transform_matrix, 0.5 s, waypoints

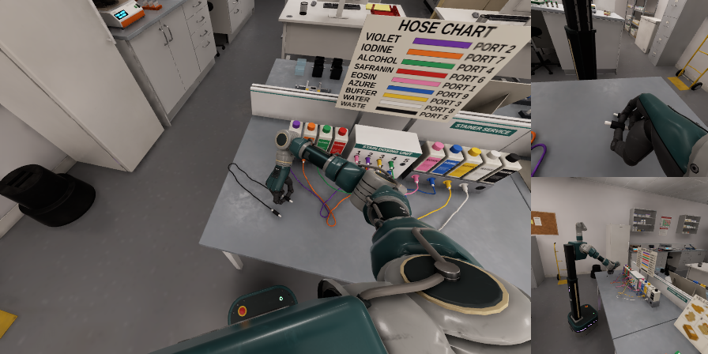R 419 -180 869, -39 -24 -89, -50 87 -2, 2, tips 18 34 106, 18 57 107, 6 45 63, -10 43 56, -22 42 51. Base. Head -15 56. Camera 122 -22 1515, 54 -14 -83, -26 -97 0
matrix: -0.776 -0.499 -0.386 0.419 -0.439 0.866 -0.238 -0.180 0.454 -0.015 -0.891 0.869; gripper: 0.002; thumb: 0.018 0.034 0.106; index: 0.018 0.057 0.107; middle: 0.006 0.045 0.063; ring: -0.010 0.043 0.056; little: -0.022 0.042 0.051
base: 0.000 0.000 0.000
head: -0.262 0.978

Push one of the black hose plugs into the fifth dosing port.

matrix: -0.868 -0.273 -0.414 0.420 -0.239 0.962 -0.134 -0.181 0.435 -0.018 -0.900 0.872; gripper: 0.000; thumb: 0.018 0.041 0.103; index: 0.020 0.050 0.104; middle: 0.006 0.044 0.063; little: -0.021 0.042 0.051
